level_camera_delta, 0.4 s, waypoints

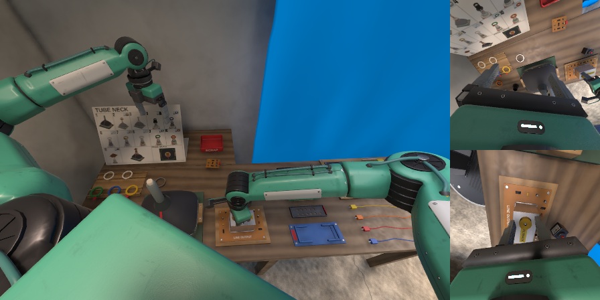R 40 628 248, 0 100 0, -36 0 93, 42. L -261 373 521, 0 100 0, 89 0 -46, 110. Base. Camera 724, 0 73 68, 100 0 0

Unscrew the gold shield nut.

R500500500501500500458 L500500500500500500500 B500500500
